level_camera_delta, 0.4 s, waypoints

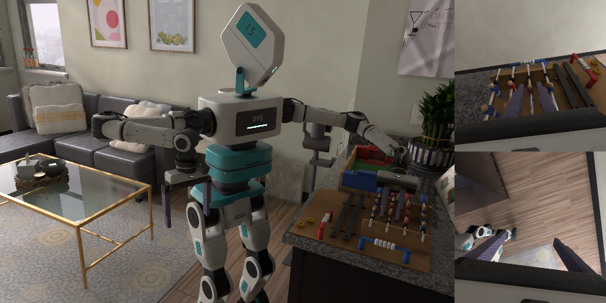R -114 577 981, 0 100 0, -82 0 -57, 128. L 556 583 1020, -39 57 -72, -88 0 48, 34. Base. Camera 655, 1 34 94, 100 -2 0

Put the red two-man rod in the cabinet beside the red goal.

R500500500 L500502500500501500466 B500500500
